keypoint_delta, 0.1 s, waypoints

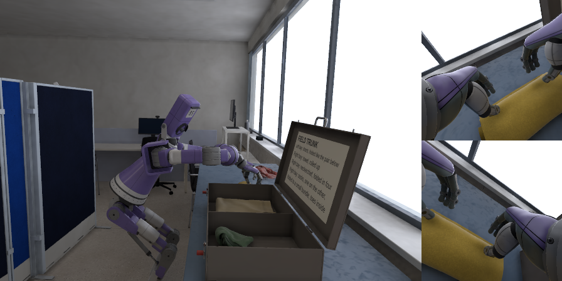R 274 469 1657, 13 99 4, 99 -13 3, 32, tips 14 23 124, 21 71 125, 4 71 125, -13 71 122. L 273 469 1795, 13 95 -27, -98 16 11, 31, tips 15 -24 125, 21 -70 126, 4 -70 125, -13 -71 122. Base. Camera 543, 0 12 99, 100 -3 0

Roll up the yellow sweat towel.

R474488499506500500514494500t501498500i500501500m500501500r500501500 L469489499517503501524491500t500502500i500500500m500499500r500499500 B500500500
